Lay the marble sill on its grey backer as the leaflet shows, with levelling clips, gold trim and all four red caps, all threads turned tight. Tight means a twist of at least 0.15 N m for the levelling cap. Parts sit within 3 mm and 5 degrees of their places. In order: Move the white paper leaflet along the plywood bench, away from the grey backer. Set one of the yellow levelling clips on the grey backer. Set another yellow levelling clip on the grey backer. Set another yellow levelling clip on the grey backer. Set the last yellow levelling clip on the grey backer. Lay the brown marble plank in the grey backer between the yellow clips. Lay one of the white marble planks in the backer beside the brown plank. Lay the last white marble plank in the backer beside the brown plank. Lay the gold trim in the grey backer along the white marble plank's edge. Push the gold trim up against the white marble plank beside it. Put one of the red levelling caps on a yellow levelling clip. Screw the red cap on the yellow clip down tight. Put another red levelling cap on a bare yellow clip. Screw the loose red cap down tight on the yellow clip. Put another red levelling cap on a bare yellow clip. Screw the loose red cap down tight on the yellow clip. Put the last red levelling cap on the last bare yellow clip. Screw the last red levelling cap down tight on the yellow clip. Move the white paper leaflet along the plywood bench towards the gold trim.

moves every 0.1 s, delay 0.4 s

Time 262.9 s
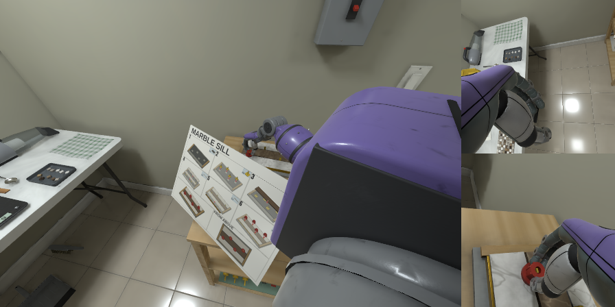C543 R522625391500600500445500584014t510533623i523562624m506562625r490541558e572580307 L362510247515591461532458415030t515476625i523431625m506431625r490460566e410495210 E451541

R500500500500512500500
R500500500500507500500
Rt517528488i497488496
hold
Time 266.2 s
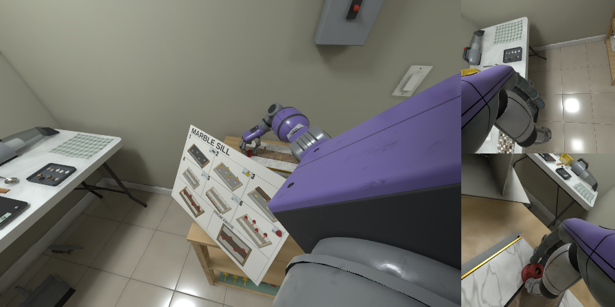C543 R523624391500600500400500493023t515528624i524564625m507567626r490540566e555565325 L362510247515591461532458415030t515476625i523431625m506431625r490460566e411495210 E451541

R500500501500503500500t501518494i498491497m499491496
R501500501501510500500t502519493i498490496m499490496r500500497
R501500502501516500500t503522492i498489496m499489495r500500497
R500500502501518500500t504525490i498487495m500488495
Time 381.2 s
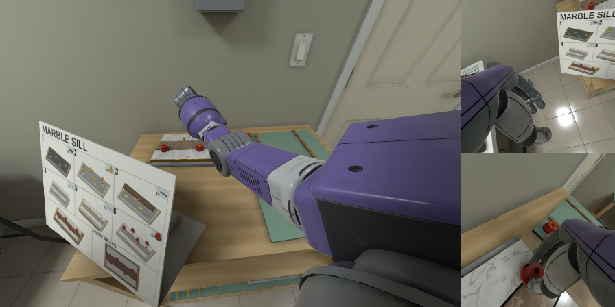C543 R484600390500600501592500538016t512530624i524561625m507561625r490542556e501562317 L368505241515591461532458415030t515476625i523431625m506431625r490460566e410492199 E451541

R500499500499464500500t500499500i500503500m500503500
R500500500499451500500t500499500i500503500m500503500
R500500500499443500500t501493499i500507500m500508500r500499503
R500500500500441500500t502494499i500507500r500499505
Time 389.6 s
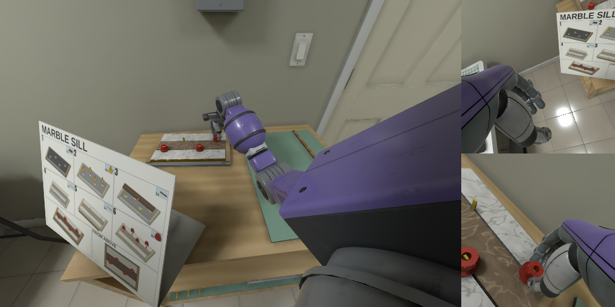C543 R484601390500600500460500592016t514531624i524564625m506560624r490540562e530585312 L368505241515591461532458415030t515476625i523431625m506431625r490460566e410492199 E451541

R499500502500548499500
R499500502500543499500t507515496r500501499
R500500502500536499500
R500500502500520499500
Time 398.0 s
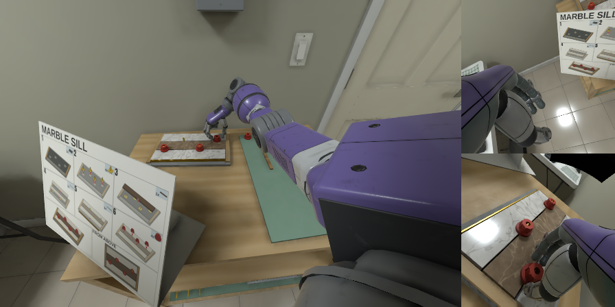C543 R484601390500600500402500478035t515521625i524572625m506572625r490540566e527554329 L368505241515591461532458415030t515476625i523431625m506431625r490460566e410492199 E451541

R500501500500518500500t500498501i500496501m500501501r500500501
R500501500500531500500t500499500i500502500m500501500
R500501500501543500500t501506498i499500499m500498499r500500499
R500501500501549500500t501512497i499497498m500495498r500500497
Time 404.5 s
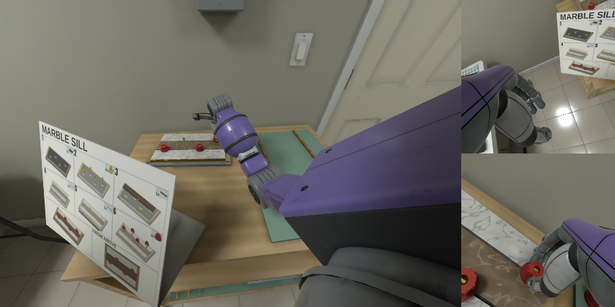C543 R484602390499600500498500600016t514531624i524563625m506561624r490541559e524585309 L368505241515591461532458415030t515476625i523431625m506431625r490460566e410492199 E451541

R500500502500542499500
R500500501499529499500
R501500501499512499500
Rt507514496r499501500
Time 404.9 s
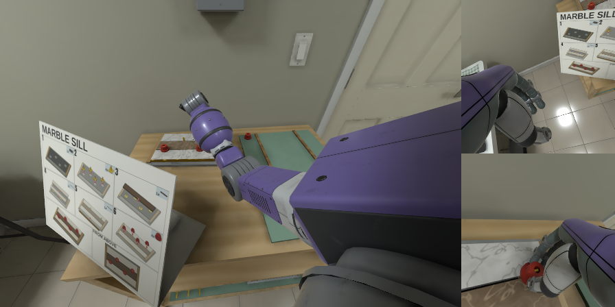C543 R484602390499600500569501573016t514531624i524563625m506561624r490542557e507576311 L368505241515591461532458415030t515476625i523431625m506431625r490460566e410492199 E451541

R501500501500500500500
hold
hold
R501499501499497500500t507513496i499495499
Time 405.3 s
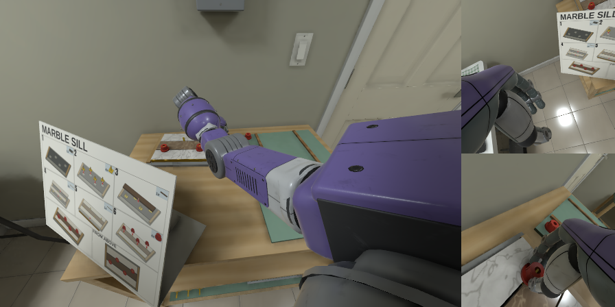C543 R484602390500600500592500538016t512531624i524562625m506562624r490542556e499562315 L368505241515591461532458415030t515476625i523431625m506431625r490460566e410492199 E451541

R501499501499492500500t503506499i499498500m500498500
R501499501499478500500t499500500i500501500m500501500
R500499501499463500500t499499500
R500499501499456500500t499499500i500502500m500502500
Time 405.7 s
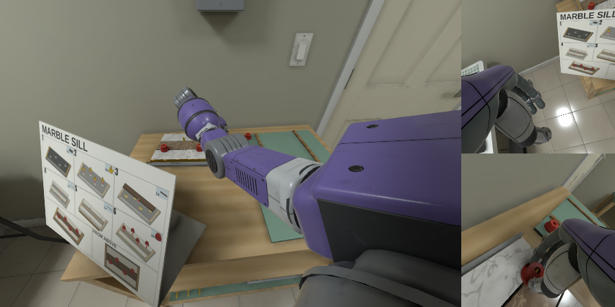C543 R484602390500600501592500538016t512531624i524562625m506562624r489543556e499563315 L368505241515591461532458415030t515476625i523431625m506431625r490460566e410492199 E451541

R500500500499454500500t499499500i500503500m500503500
R500500500499454500500t500497500i500504500m500504500e535525494
R500500500500457500500t501495499i500504500m500505500r500498504
R500499500500473500500t502496499i500503500r500499505
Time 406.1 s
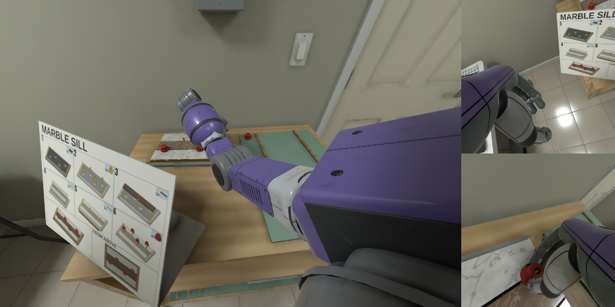C543 R484602390500600500577500564019t513528625i524563625m506562625r489543556e504573312 L368505241515591461532458415030t515476625i523431625m506431625r490460566e410492199 E451541

R500499500500489500500t502498500m500503501r501499505
Ri500501500r501499505
Rr500499505
Rt501503500i500498500m500497500r500499504
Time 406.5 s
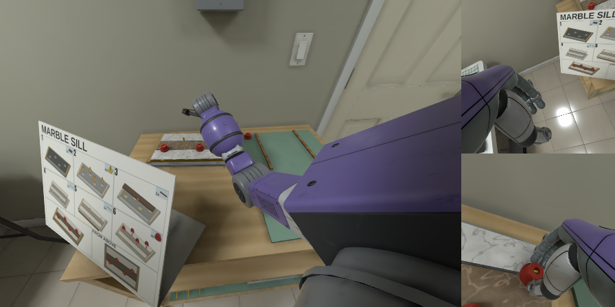C543 R484602390500600500530500595025t512526625i524567625m506566625r489543556e518584309 L368505241515591461532458415030t515476625i523431625m506431625r490460566e410492199 E451541

Rt501505500i500496500m500495500
Rt501505500m500495500
Rt500504500i500496500m500495500
Rt500504500i500496500m500495500
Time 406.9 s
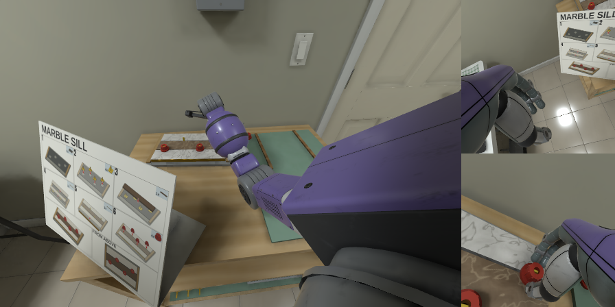C543 R484602390500600500513500599031t514523624i524569625m506569626r490541564e520585309 L368505241515591461532458415030t515476625i523431625m506431625r490460566e410492199 E451541

Rt500501500i500496500m500495500
Rt500499500i500498500m500494500
Rt500506498i499498499m500497498
Rt502519494i498493498m500493496r500500498
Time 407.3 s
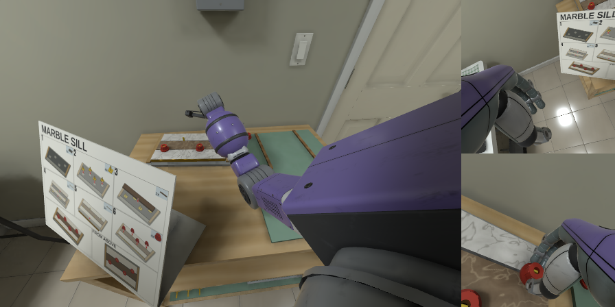C543 R484602390500600500513500599021t515528624i524565625m506564626r490540566e520584309 L368505241515591461532458415030t515476625i523431625m506431625r490460566e410492199 E451541

Rt503529489i498488496m499488493r500500497
R499500500500501500500t503523493i499490497m500490496
R499501500500507500500t503522492i499489496m500490495r500500497
R499501499500514501500t503523492r500500497
R498501499500517501500t504526490i498488496m499488494
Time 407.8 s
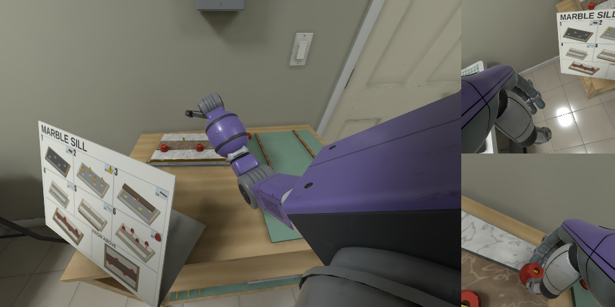C543 R484602390500600500513500599017t515530624i524563625m506560625r490540566e520584309 L368505241515591461532458415030t515476625i523431625m506431625r490460566e410492199 E451541

R498501500499517500500t505528488i497487495m499485493r500500497
R499501500499518499500t507530487i497486495m498484492
R499501499500518499500r500501497
R499501499500518500500t510530488
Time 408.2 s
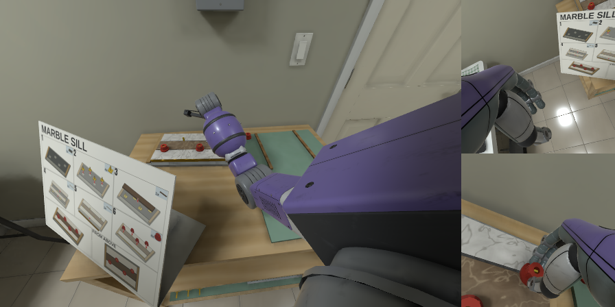C543 R484602390500600500523500597015t514531624i524562625m507561625r490541561e517584309 L368505241515591461532458415030t515476625i523431625m506431625r490460566e410492199 E451541

R500501500500518500500t511529488r500501498
R500501500500518500500
R500501500500518500500
R500501500499518500500t514528488i496486494r500501499
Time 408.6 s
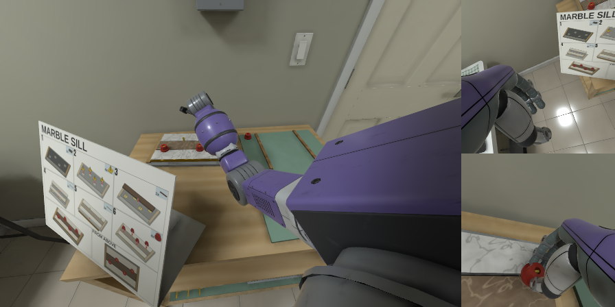C543 R483602390500600500547500588014t510532623i524561625m505561625r490541558e512581309 L368505241515591461532458415030t515476625i523431625m506431625r490460566e410492199 E451541

R500500500499517500500
R500500500500511500500
Rt516528488i496485494
hold
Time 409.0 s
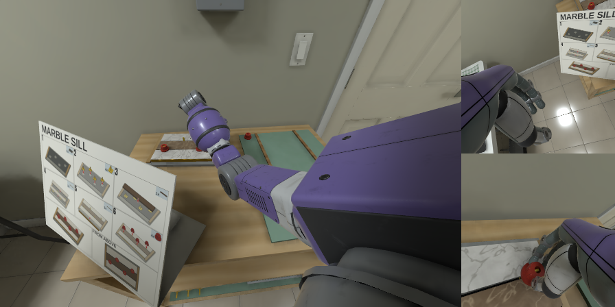C543 R483602389500600500566500575012t509533623i525561625m504559625r490542556e506576310 L368505241515591461532458415030t515476625i523431625m506431625r490460566e410492199 E451541

Rt518528488
hold
hold
R500500500500498500500t510515496i498492498m501493497
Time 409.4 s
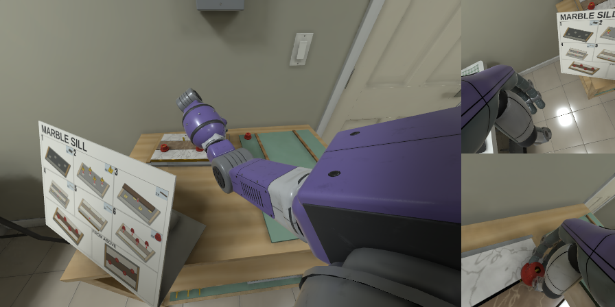C543 R483602389500600500579501561011t508534623i525561624m504559624r490543556e503572312 L368505241515591461532458415030t515476625i523431625m506431625r490460566e410492199 E451541

R500500500500493499500t499500500i500499500m500500501
R500500501500481499500t500499500i500501500m500501500
R500500501500470500500t500499500i500501500m500502500
R500500500500464501500t500499499i500502499m500503499
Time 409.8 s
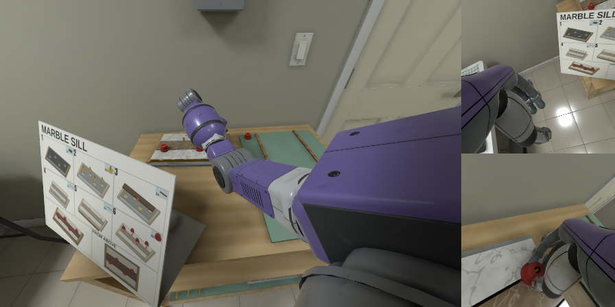C543 R483602389500600500579501562011t508534623i525561624m504559624r490543556e503572312 L368505241515591461532458415030t515476625i523431625m506431625r490460566e410492199 E451541

R499500500500466500500t500498500i500502500m500503500
R499500500500478500500t503492500i500508500m500508500r500499504
R500500500t505493501i499507500m501507500r500498506
Rt505495501i499505500m502505500r500498508
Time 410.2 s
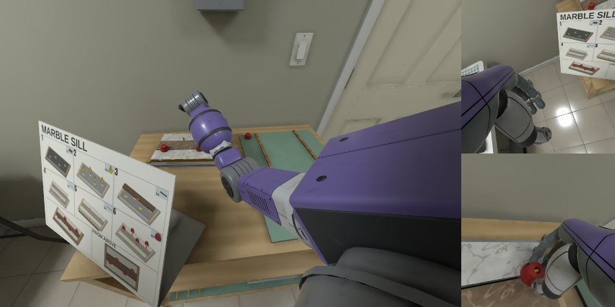C543 R484602389500600500554500584016t508531623i525563625m504561625r490543556e508578310 L368505241515591461532458415030t515476625i523431625m506431625r490460566e410492199 E451541

R500500500500500500500t504499501i499500501
R500500500i499499501r500500504
Rt502503500m501499500
Rt501505500i499494500m501496501r500500502
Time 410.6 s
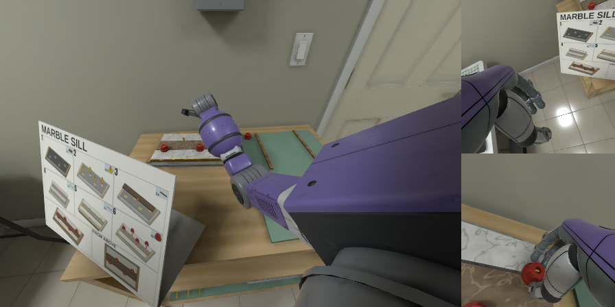C543 R483602389500600500530500596030t512524623i525570625m504569625r490541560e515583308 L368505241515591461532458415030t515476625i523431625m506431625r490460566e410492199 E451541

Ri500494500
Rt500504500i500494500m500496500
Rt500503501i500494500m500494500
Rt500503501i500499500m500494500
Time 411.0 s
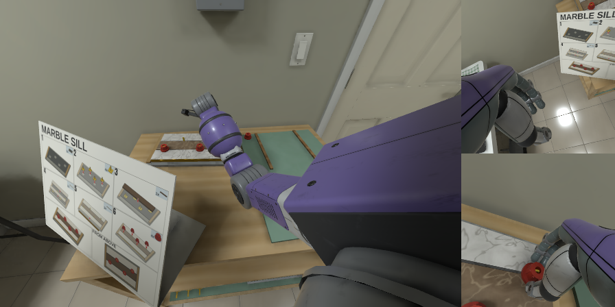C543 R483602389500600500529500596029t515525624i524570626m506569625r490541565e515583308 L368505241515591461532458415030t515476625i523431625m506431625r490460566e410492199 E451541

Rt500501500m500499500
Rt501512496i499492497m499495497r500500499
Rt502523491i498486495m499490494r500500497
Rt502523491i498485495m499488494
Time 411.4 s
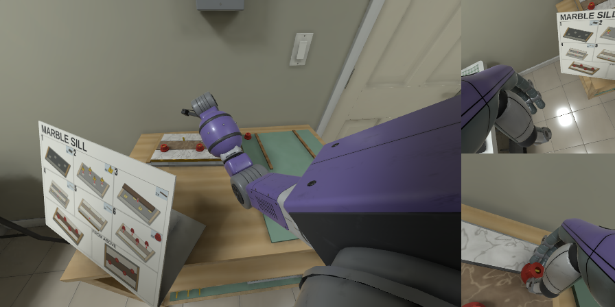C543 R483602389500600500529500596020t515529624i524564626m506564626r490540566e515583308 L368505241515591461532458415030t515476625i523431625m506431625r490460566e410492199 E451541

R500500500500501500500t502521492i498487496m500490496r500500497
R500500500500507500500t503522492i497486496m500490496r500500497
R501500500500514500500
R501501500500517500500i497486495r500500497
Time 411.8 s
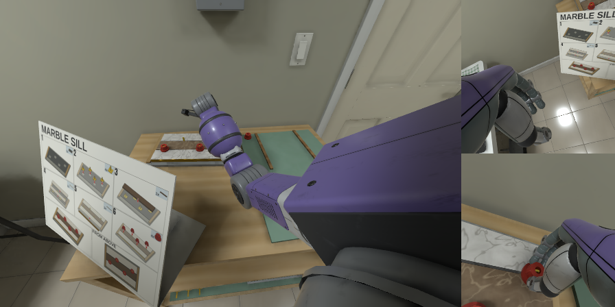C543 R483602389500600500529500596016t515532624i524563625m506562625r490540564e515583308 L368505241515591461532458415030t515476625i523431625m506431625r490460566e410492199 E451541

R501501499500518500500t505526490i497484495m499488495r500500497
R501501499499518500500t507529488i497483494m499486494
R501501499499518500500t508530487i497483493r500501497
R501501499499518499500t510530487m500485493
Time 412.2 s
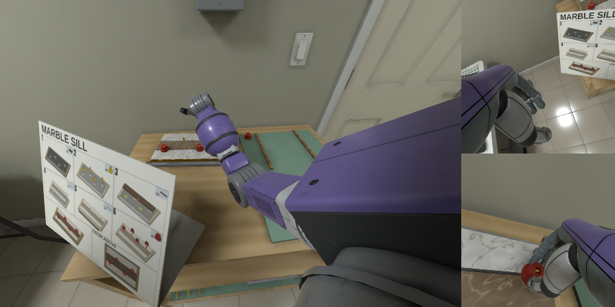C543 R483602390500600500542500591016t513531624i524562626m506562625r490541561e513582308 L368505241515591461532458415030t515476625i523431625m506431625r490460566e410492199 E451541

R501501499499518499500
R501500499500518500500t513530487i496486494r500501499
R501500499500518500500
R501500499499519500500
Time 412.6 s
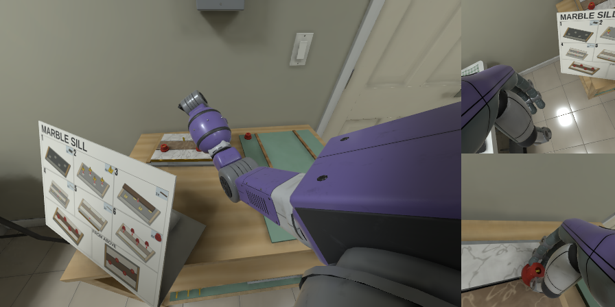C543 R483602390500600501564500577014t510532623i525560625m506562625r490541557e508578309 L368505241515591461532458415030t515476625i523431625m506431625r490460566e410492199 E451541

R501500498499518500500t517530487m498483492r500501499
R501500498500512500500
Rt519530486i496485494
hold
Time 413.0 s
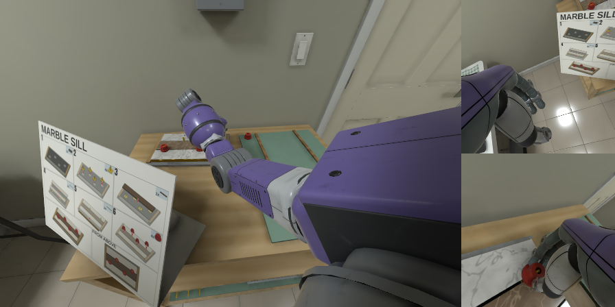C543 R483602390500600501581499558013t507533623i525559625m508563625r490542556e502572311 L368505241515591461532458415030t515476625i523431625m506431625r490460566e410492199 E451541

Rt520530486
hold
hold
Rt511524491i496488496m498487494
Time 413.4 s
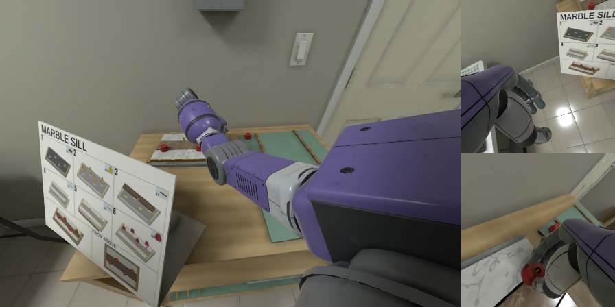C543 R483602389501600501588499547013t508533623i525560625m507563625r490543555e500566313 L368505241515591461532458415030t515476625i523431625m506431625r490460566e410492199 E451541

Rt503508498i499496499m499495499
Rt499499500i500501500m501500500
Rt500499500m501501500
Rt500499500i500502500m501502500
Rt500499500i500502500m500503500
Rt500495500i500506500m500506500r500499502
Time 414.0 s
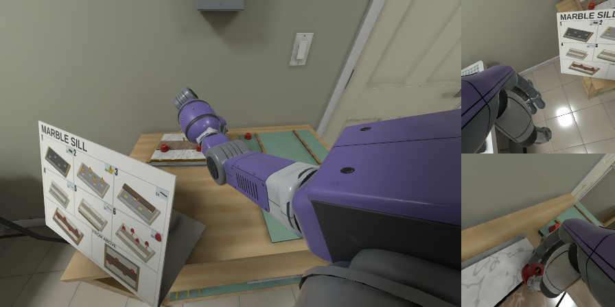C543 R483602389501600501588499547015t514531624i526560625m506563625r490543555e500566313 L368505241515591461532458415030t515476625i523431625m506431625r490460566e410492199 E451541

Rt501488500i500512500m499511500r500499505
Ri498513500m499511500r500499505
Rt501493500i498508500m499506500r500499505
Rt501498500i498502500m500501500r500499505
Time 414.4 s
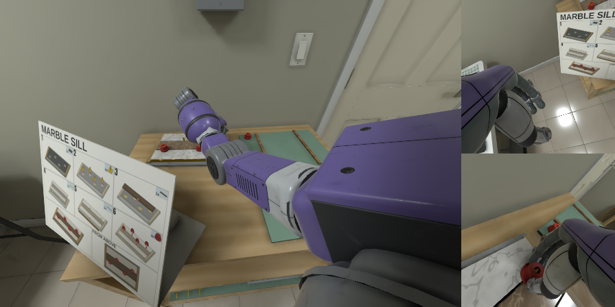C543 R483602389501600500588499547021t513529624i526564625m508566625r490543555e500566313 L368505241515591461532458415030t515476625i523431625m506431625r490460566e410492199 E451541

Rm500499500r500499505
R500499500500499500500
R501493500500496501500
R502484500499493501500
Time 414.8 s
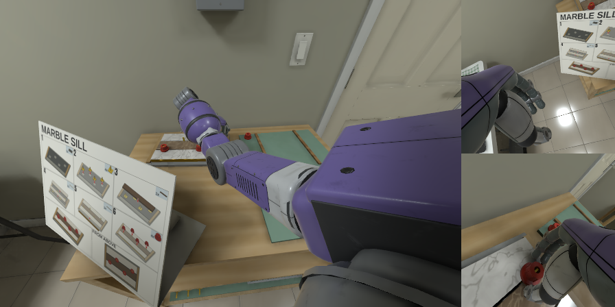C543 R484602389500600500588499547043t514518624i524576625m506577625r490541561e500566313 L368505241515591461532458415030t515476625i523431625m506431625r490460566e410492199 E451541

R503475501499491500500
R505471502500489500500
R512480504500482500500e518512502
R518493505500474500500
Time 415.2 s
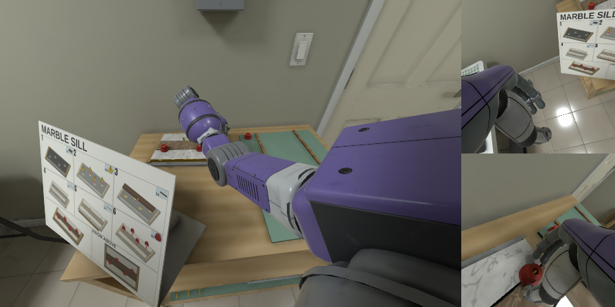C543 R484600389500600500587500550043t515518624i524575625m507576625r490541566e500567313 L368505241515591461532458415030t515476625i523431625m506431625r490460566e410492199 E451541

R520501506500470500500
R521502507500469501500
R521502507500468500500
R520502507500469500500
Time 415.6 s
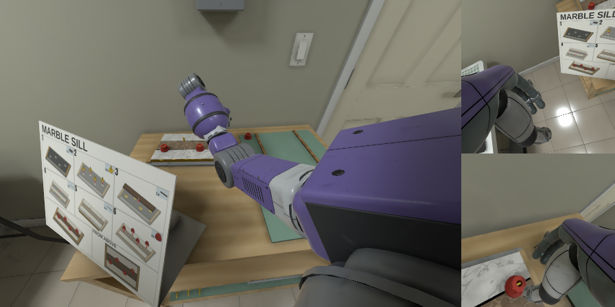C543 R487590391500600500573500568043t515518624i524575625m507576625r490541566e504570314 L368505241515591461532458415030t515476625i523431625m506431625r490460566e410492199 E451541

R520502507500469500500
R521502507500469501500
R521502506500469501500
R521502506500469500500
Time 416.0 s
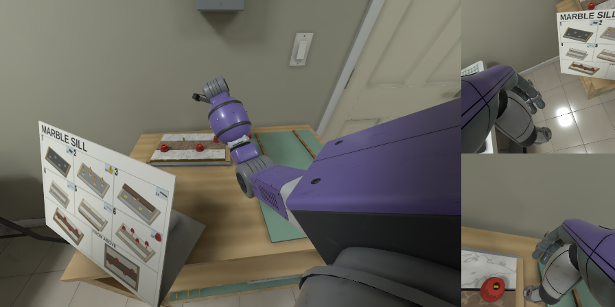C543 R496591394500600500534500594043t515518624i524575625m507576625r490541566e518579313 L368505241515591461532458415030t515476625i523431625m506431625r490460566e410492199 E451541

R520502507500469500500
R520502507500469501500
R521502506500469501500
R520502506500469500500
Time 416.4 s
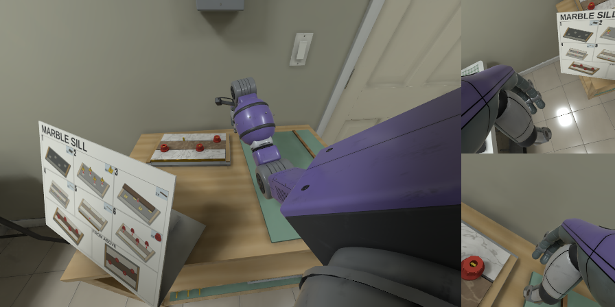C543 R504592396499600499494500600043t515518624i524575625m507576625r490541566e532582314 L368505241515591461532458415030t515476625i523431625m506431625r490460566e410492199 E451541

R519502506500470500500
R518502506500473501500
R515501505500478501500
R510501503500484500500
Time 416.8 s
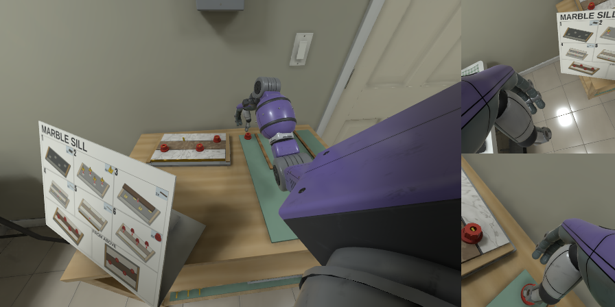C543 R513593399500600499449500586043t515518624i524575625m507576625r490541566e543579317 L368505241515591461532458415030t515476625i523431625m506431625r490460566e410492199 E451541

R505500501501491500500
R502500500
hold
hold
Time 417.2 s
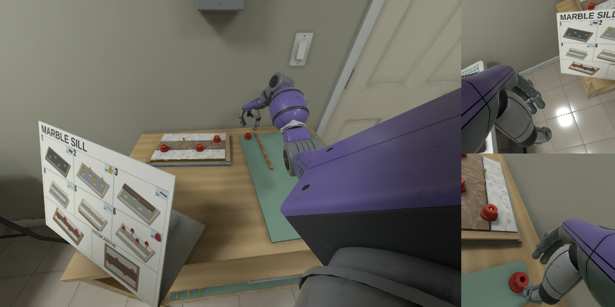C543 R521594402499600499418500557043t515518624i524575625m507576625r490541566e549570322 L368505241515591461532458415030t515476625i523431625m506431625r490460566e410492199 E451541

R497511499499500499500
R494520498
R495522498500500499500
R498518500
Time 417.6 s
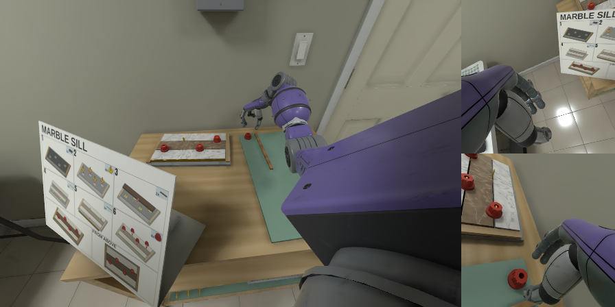C543 R522594402499600500415499553043t515518624i524575625m507576625r490541566e550568323 L368505241515591461532458415030t515476625i523431625m506431625r490460566e410492199 E451541

R499517500
R500515500
R500509499
R500503500
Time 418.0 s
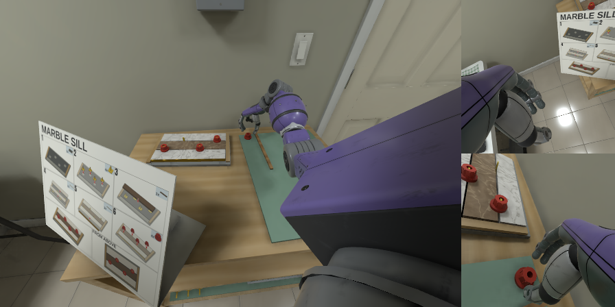C543 R520601402500600499415501553043t515518624i524575625m507576625r490541566e549571322 L368505241515591461532458415030t515476625i523431625m506431625r490460566e410492199 E451541

hold
hold
Rt500502500i500497500m500497500
Rt500504500i500495500m500495500
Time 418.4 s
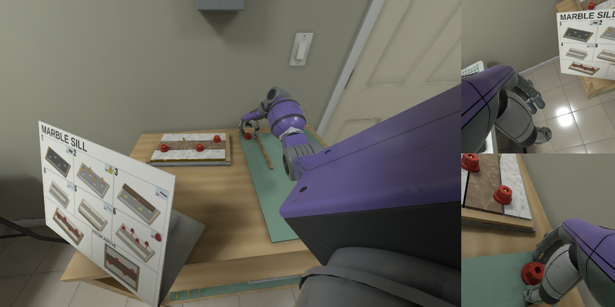C543 R520606402500600500415501553043t515518624i524575625m507576625r490541566e549573321 L368505241515591461532458415030t515476625i523431625m506431625r490460566e410492199 E451541

Rt500504500i500495500m500495500
Rt500504500i500495500m500495500
Rt500503500i500495500m500495500
Rt500503500i500495500m500495500
Rt500504500i500495500m500495500
Rt500504500i500495500m500495500
